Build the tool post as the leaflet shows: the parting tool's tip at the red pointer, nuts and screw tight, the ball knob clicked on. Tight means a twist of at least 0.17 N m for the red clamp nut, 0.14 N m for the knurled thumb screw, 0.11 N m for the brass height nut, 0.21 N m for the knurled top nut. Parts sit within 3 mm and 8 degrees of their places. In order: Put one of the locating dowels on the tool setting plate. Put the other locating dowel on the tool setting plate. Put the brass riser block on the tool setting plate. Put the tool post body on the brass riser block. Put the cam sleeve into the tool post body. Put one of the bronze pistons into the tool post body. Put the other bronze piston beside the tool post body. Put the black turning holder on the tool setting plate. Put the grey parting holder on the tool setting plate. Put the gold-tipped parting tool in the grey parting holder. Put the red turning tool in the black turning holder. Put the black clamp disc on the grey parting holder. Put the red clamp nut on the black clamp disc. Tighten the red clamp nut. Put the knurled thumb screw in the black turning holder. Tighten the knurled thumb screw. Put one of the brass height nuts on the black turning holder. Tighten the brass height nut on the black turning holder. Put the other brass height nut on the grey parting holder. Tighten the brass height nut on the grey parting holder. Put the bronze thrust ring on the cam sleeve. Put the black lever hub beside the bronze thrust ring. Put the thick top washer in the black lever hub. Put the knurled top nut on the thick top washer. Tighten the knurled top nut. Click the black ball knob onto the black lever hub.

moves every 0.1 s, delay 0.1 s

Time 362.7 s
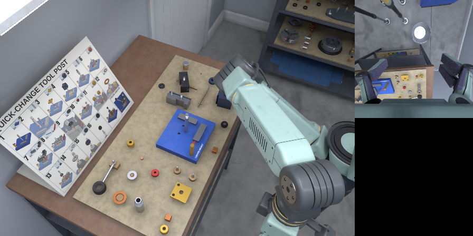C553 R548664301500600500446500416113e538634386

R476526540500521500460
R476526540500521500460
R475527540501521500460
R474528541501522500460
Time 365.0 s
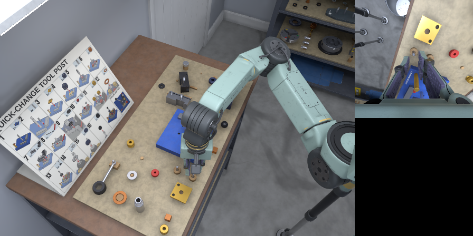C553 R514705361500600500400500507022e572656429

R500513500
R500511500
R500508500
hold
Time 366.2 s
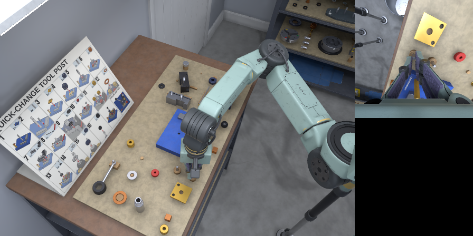C553 R514711361500600500400500507007e571659430

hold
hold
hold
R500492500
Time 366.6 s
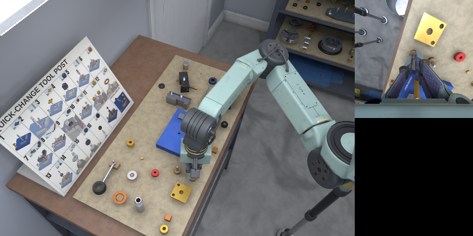C553 R514711361500600500400500507006e571659430

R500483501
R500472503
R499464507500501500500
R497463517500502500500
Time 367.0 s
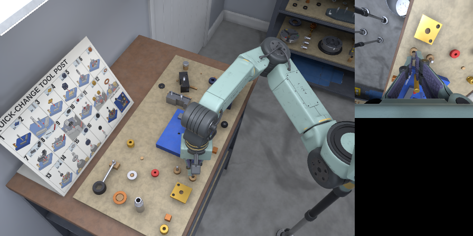C553 R514704361500600500400500507007e572655429

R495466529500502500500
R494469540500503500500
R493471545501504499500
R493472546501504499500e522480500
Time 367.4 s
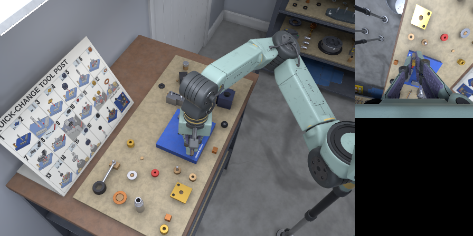C553 R512688373499600499401499510007e579651430

R492472547501504500500e522478499
R493472546501503501500e515486499
R493475543500503500500
R493485538501503500500
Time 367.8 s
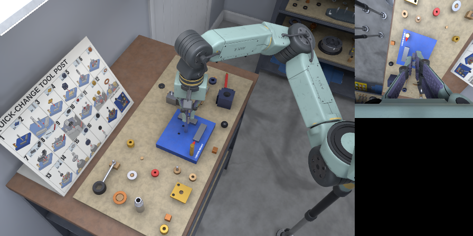C553 R509676393500600500401500516006e587644430

R494496532501503500500
R497514520
R498529511
R499538504
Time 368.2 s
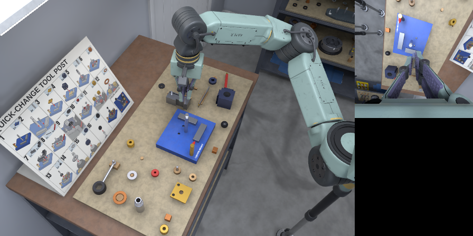C553 R507674407500600499402500520006e588645431

R500542501
R500544499e510508505
R500543499e509503503
R501534500
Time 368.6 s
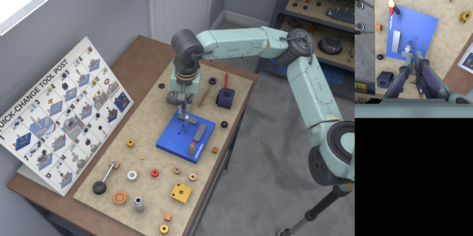C553 R507692408500600500402500520006e591651434

R500525500
R500515500
R500506500
hold
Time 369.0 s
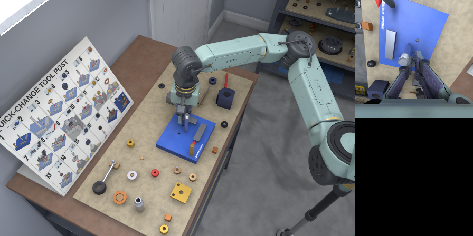C553 R507704408500600500402500520006e592655435

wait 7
R500501500
R500503500
R500504500
R500505500
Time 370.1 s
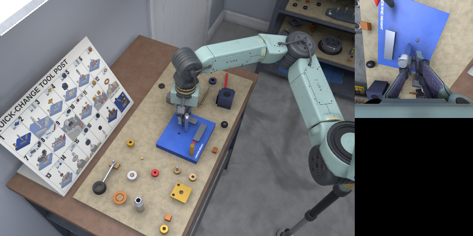C553 R507705408500600500402500520006e593655436

R500506500
R500506500
R500504500
R500502500
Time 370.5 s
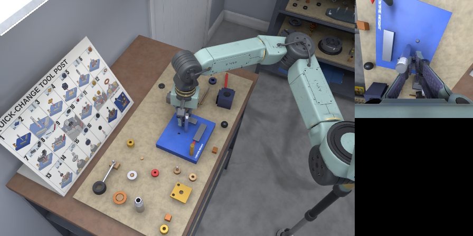C553 R507707408500600500402500520006e593656436

hold
hold
hold
R500500500500500500510
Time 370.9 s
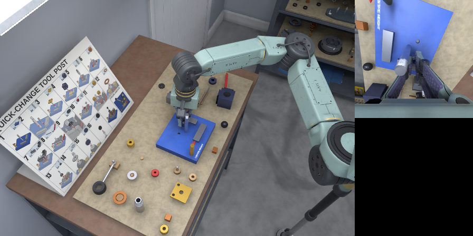C553 R507708408500600500402500520006e593657436

hold
hold
hold
hold
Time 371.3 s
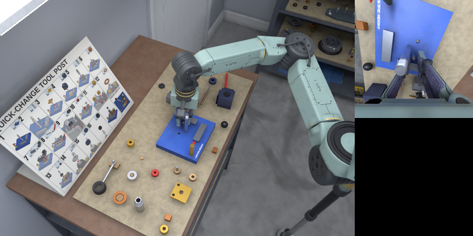C553 R507708408500600500402500520016e593657436

hold
R500493500
R500484500
R500473500
R500464500
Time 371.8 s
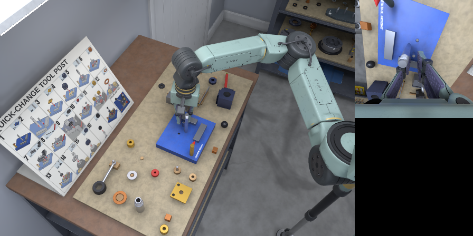C553 R507703408500600500402500520016e593655436

R500459500
R500459499
R499464495500498500500
R498473490500495500506
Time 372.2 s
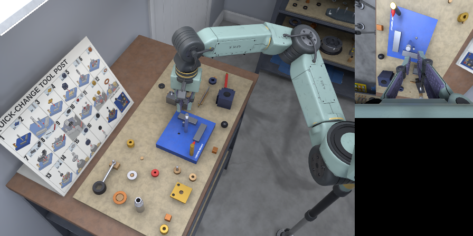C553 R507686408500600500402500519016e592647433

R497487481500490500500
R496502472500485500500
R495515463500480500500
R494523459500477500500
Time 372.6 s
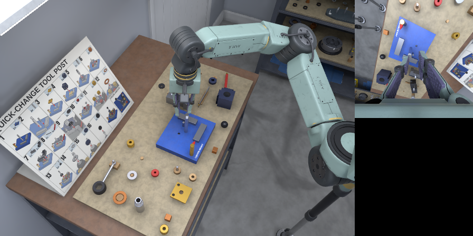C553 R506682398500600500400500501022e587645431

R494527456500476500500
R494526456500476500500
R494526456500476500500
R494526459499478500500
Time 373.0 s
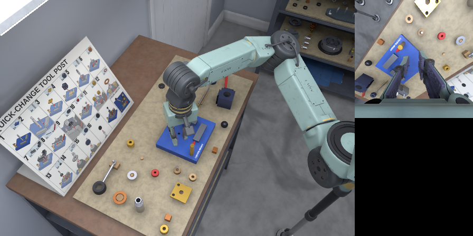C553 R502693379500600501406500465022e577650429

R495525469499483500500
R498522481500490500500
R499517491499495501500
R500513497
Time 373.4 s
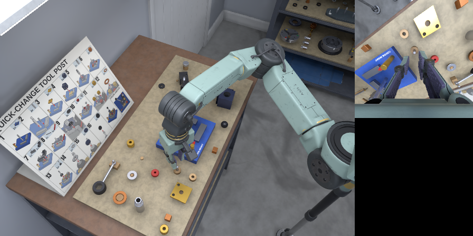C553 R501705366500600500417500445022e567656427

R500507500
R500503500
hold
hold
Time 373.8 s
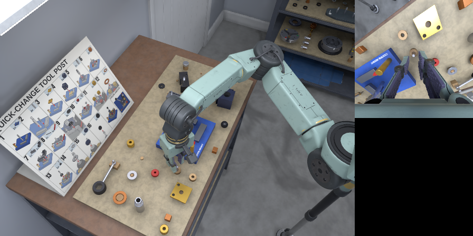C553 R500707366499600499417499445022e567658427

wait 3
R500502500
R500504500
R500507500
R500509501
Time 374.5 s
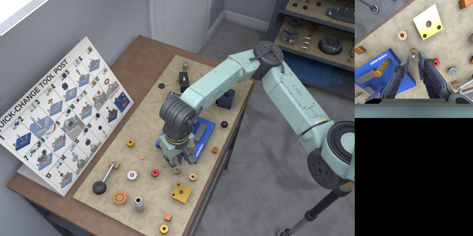C553 R500708366499600499417499445022e567658427

R500508501
R500505500
R500503500
R500501500
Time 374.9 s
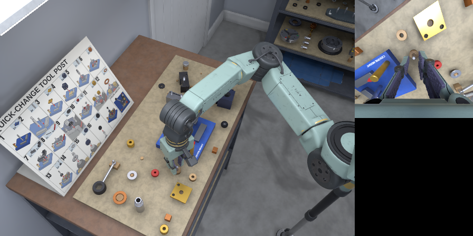C553 R500711366499600499417499445022e567660428

hold
R500500500500500500478
hold
hold
hold
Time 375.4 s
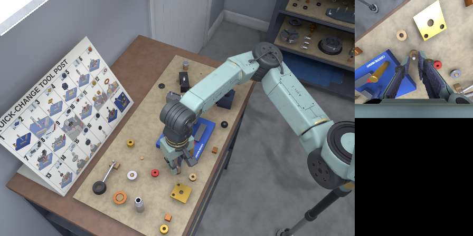C553 R500711366499600499417499445017e567660428

hold
hold
hold
hold
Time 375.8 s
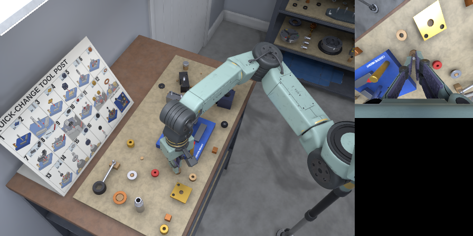C553 R500711366499600499417499445007e567660428

hold
hold
R500495500
R500489500
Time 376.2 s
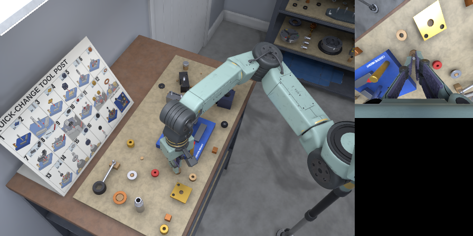C553 R500711366499600499417499445006e567660428

R500481502500499500500
R500476505501497500500
R500480515500489500500
R500485527500481500500e514499507
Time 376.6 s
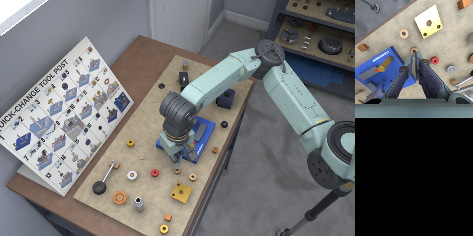C553 R501704367499600500418499443006e567656427

R500491539500473499500e522494509
R500494547500468500500e525496510
R501497549500466500500e525498510
R501499546500467500500e521497507
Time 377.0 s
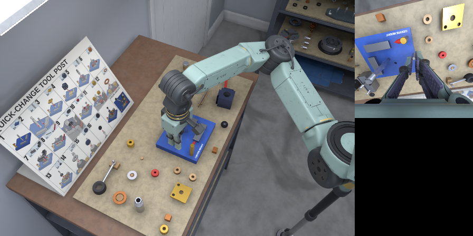C553 R501699383500600499445499417006e576655431

R500505534501475500500e514501505
R500510520501485500500
R500512508
R500510502500498500500
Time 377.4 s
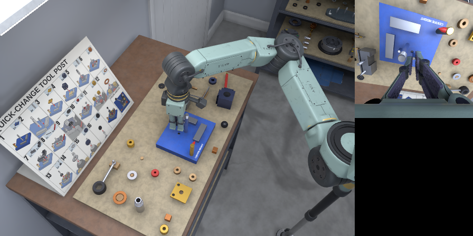C553 R501701398500600499479499402006e583656434

R500506499
R500504500
hold
hold
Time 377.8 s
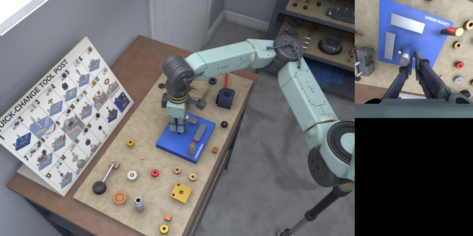C553 R501704399500600499481499402006e583658434

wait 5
R500500500501500501500
R500501499
R500503499
R500505500
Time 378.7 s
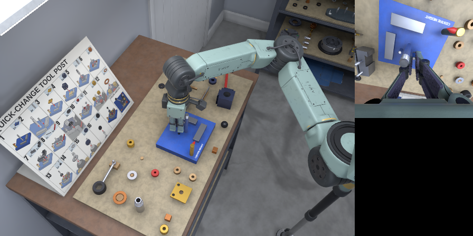C553 R501704399499600500480500402006e584658434

R500506500
R500506500
R500506500
R500505500
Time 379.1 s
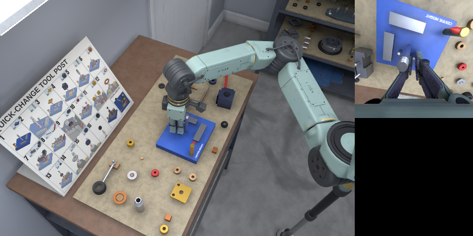C553 R501707399499600500480500402006e584659434

hold
hold
hold
R500500500500500500510
hold
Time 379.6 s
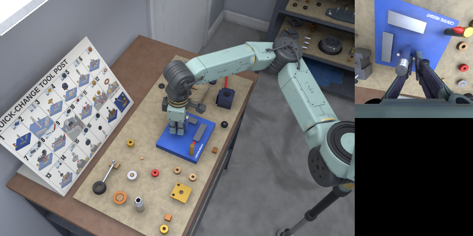C553 R501708399499600500481499402006e584660435

hold
hold
hold
hold
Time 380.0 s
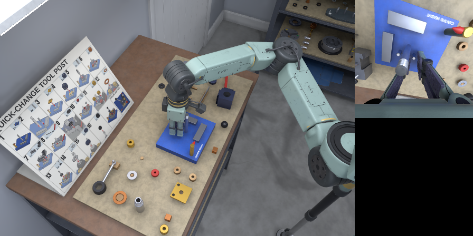C553 R501708399499600500481499402017e584660435

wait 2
R500493500
R500484500
R500473499
R500464499
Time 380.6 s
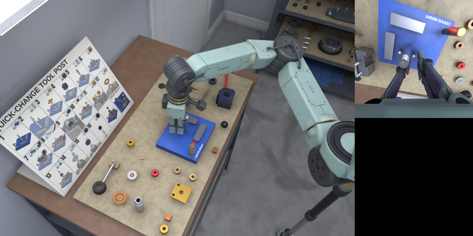C553 R501701398499600500481499402017e583657434

R500458500
R500458500
R500465496
R501473489500502500540
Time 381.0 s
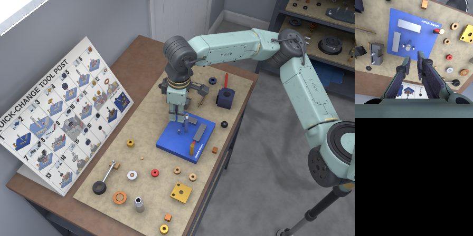C553 R501685398499600499481499402017e583650432

R501490480500503500540
R502504471500504499540
R503516463500505499540
R503524457500506500536
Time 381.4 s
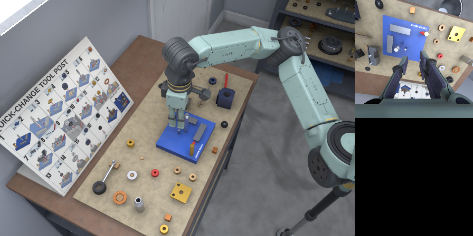C553 R502683388500600500476500403033e580646429

R503528455500507500500
R503527455499507500500e483499492
R504528455499506500500
R504527456499506500500
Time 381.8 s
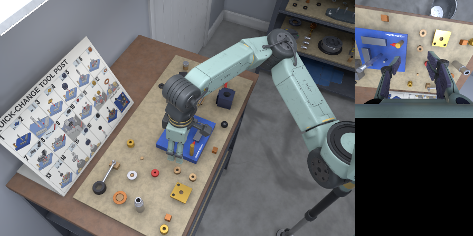C553 R503694368500600500466500406064e573646426

R504528455499506500500
R503527457500506500500
R503522467500505500500
R502515478499503500500
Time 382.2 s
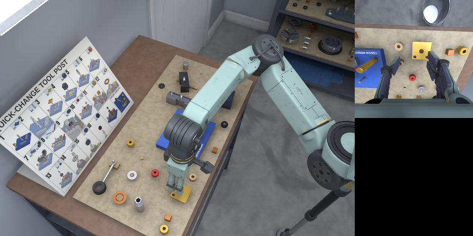C553 R504707348500600501457501410064e560647419

R501508489
R500504496499501500500
hold
hold
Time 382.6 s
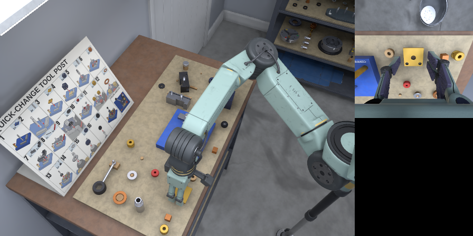C553 R504710345500600500455500411064e558648418

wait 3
R500501501
R500503501
R500507501
R499508500
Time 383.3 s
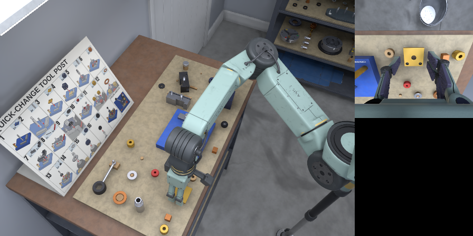C553 R504710346500600499455500411064e558648419

R499507500
R500505500
hold
hold
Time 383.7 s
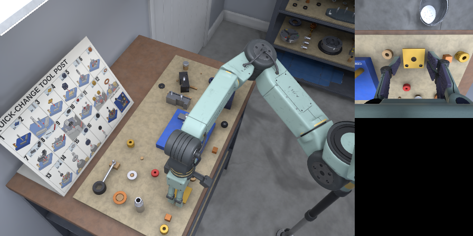C553 R504713346500600499455500411064e558649419

R500500500500500500478
hold
hold
hold
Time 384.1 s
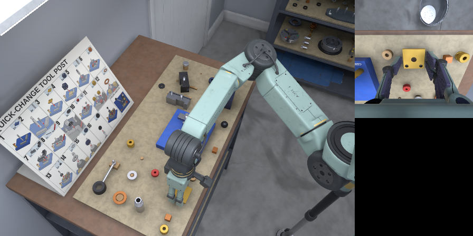C553 R504713346500600499455500411055e558650419

hold
hold
hold
hold
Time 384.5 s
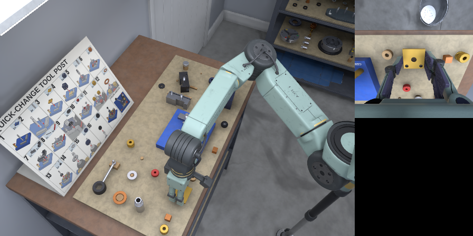C553 R504713346500600499455500411051e558650419

hold
hold
R500493500
R500485501
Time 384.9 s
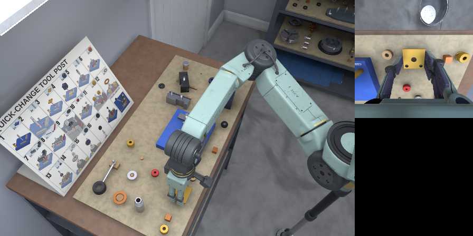C553 R504713346500600499455500411051e558650419

R500475503e504493500
R500467507e503502503
R501468520e511503509
R502474533e521500514
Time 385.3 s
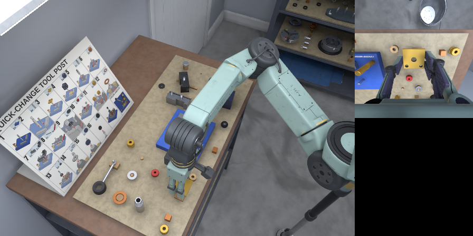C553 R504701348500600499456499410051e559648419

R503477543
R504479546e531493515
R503480548e532491513
R503480547e528495511
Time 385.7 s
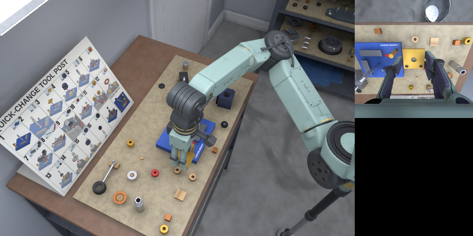C553 R506691369500600499455499411051e574647427

R503480548
R503480548
R503481546
R503482544
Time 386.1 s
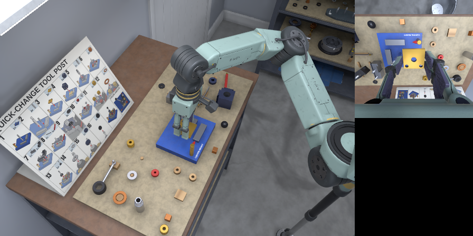C553 R508683388500600499455499411051e582647430

R502492533
R501503519
R500509508
R500510502
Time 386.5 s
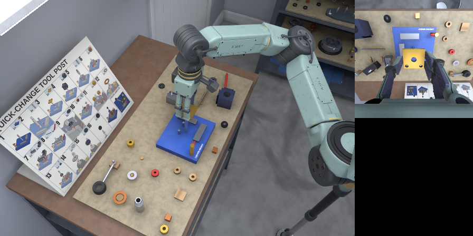C553 R509681400500600499455499411051e588648432

R500507500
hold
hold
R500500500
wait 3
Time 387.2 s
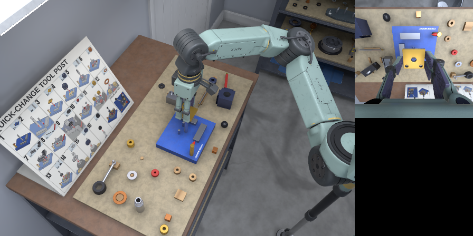C553 R509684400500600499455500411051e589650433

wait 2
R500500500
R500501500
R500503500
R500505500
R500509500
R500513500
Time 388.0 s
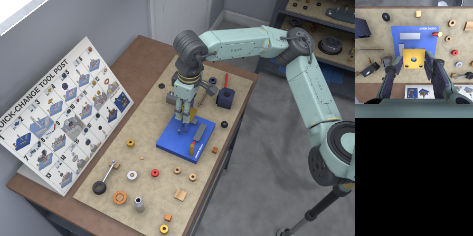C553 R509685400500600499455500411051e589650433

R500520500
R500526500
R500529500
R500529500
